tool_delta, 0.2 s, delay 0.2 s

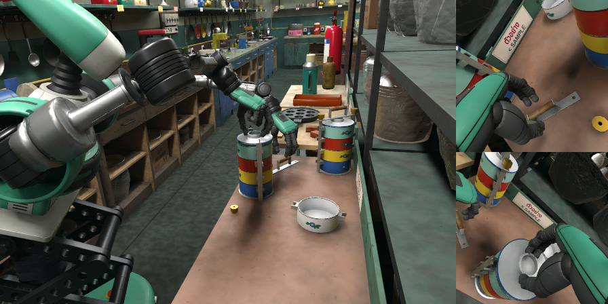R 61 310 900, 0 100 -1, 97 0 -22, 34, tips 15 21 124, 24 70 125, 6 71 125, -10 43 56, -22 42 51. L 169 445 1060, 0 100 2, -65 -2 76, 32, tips 15 -23 124, 24 -70 125, 7 -71 125, -10 -40 66, -21 -39 60. Base. Camera 507, -2 38 92, 100 6 0

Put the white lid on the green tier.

R500500507500500500485t502524493i498488497m500488496r500500500l500500500 L500500500500500500499t500501500i500500500m500500500r500500500l499500500 B500500500
